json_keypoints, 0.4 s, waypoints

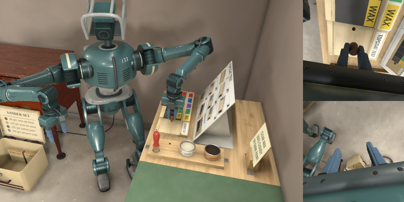R 369 -321 113, -1 -1 -100, 62 -79 0, 60. L 380 225 73, 0 0 -100, 62 79 -1, 20. Base. Camera 1275 -233 845, -77 30 -56, 36 93 1
{"right": {"points": [369.8, -320.6, 232.8, 344.3, -289.8, 112.7, 393.8, -353.2, 112.9]}, "left": {"points": [380.6, 225.2, 193.2, 392.6, 240.7, 73.1, 367.7, 208.8, 73.4]}, "base": [0.0, 0.0, 0.000]}

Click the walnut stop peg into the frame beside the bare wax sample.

{"right": {"points": [370.1, -320.0, 233.1, 344.6, -289.3, 113.0, 394.1, -352.7, 113.2]}, "left": {"points": [355.1, 237.2, 177.2, 360.5, 245.7, 57.2, 349.2, 228.9, 57.2]}, "base": [0.0, -0.1, 0.000]}
